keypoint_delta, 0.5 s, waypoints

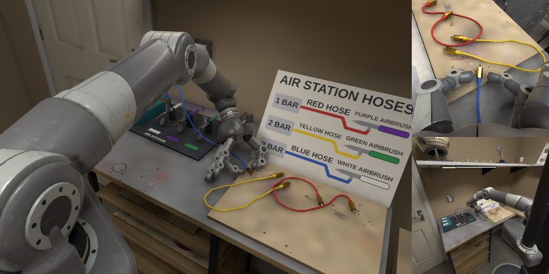R 152 577 703, 32 63 -71, -89 -6 -45, 27, tips 0 -26 157, 30 124 157, 0 24 160, -30 124 157. Camera 1498, 2 55 84, 100 -3 0

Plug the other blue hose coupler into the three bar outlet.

R500502499489498495511500506t500504501i500500501m500492500r500500500
